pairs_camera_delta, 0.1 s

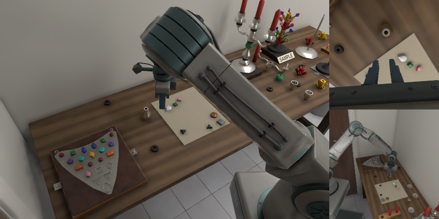R -8 -24 938, -2 71 71, 4 -71 71, 22. Base. Camera 746, 2 -70 -71

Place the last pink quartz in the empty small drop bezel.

position x=+25 y=-17 z=+33 rotation rx=-0.4 ry=+11.9 rz=+12.1 | base forward=+0 left=+0 turn_left=+0.0
